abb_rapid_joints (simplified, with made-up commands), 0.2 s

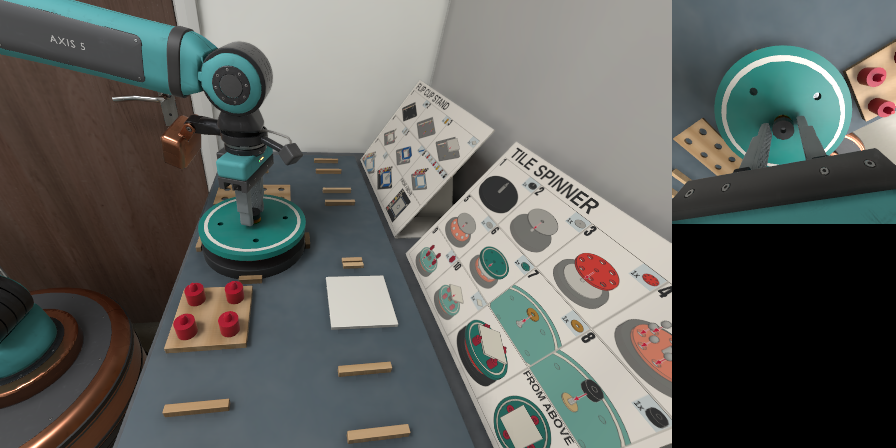R joints 27 4 96 0 80 -167, 633 -287 95, 0 0 -100, -64 -77 0, 37. Base. Camera 526 -763 422, 41 69 -59, 88 -46 7
MoveAbsJ [26.6,4.2,95.6,-0.1,80.0,-166.9], v10, fine, tool0;
g_MoveTo 36.6;
Set_base [0.0,0.0,0.0];

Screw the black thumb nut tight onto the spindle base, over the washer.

MoveAbsJ [26.6,4.2,95.6,-0.2,80.0,-164.2], v10, fine, tool0;
Set_base [0.0,0.2,0.0];
